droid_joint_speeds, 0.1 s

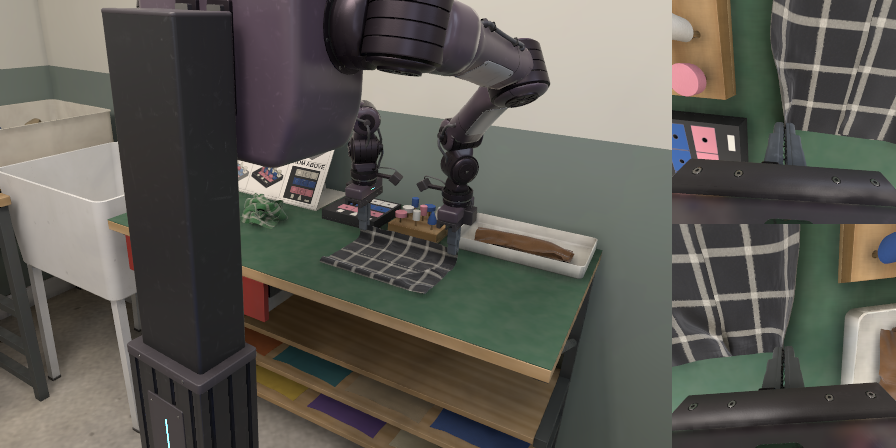R joints 77 12 -119 56 -53 2 47, 577 -116 865, 10 0 -100, 99 5 10, 2. L joints 77 15 -117 60 -54 -1 51, 570 131 865, 10 1 -100, -99 -4 -10, 2. Torso joints 876. Base. Camera -546 -568 1404, 76 53 -38, 58 -81 2

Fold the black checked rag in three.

[0.17, 0.53, 0.06, 1.11, 0.17, -0.77, 0.35, 0.96, 0.18, 0.44, 0.05, 0.98, 0.06, -0.65, 0.35, 1.00, 0.000, 0.000, 0.000, 0.00]
